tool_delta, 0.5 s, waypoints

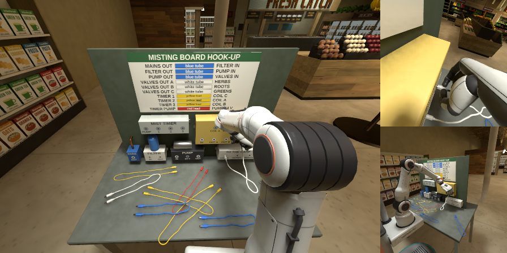R 299 578 619, 1 94 34, 100 0 -4, 0, tips 23 52 154, 26 80 156, 9 64 89, -14 60 80, -31 60 72. Base. Camera 1584, 0 59 81, 100 0 0

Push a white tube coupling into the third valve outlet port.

R512499502499500502500t505520489i504480487m500499500r500500500l501500500 B500500500
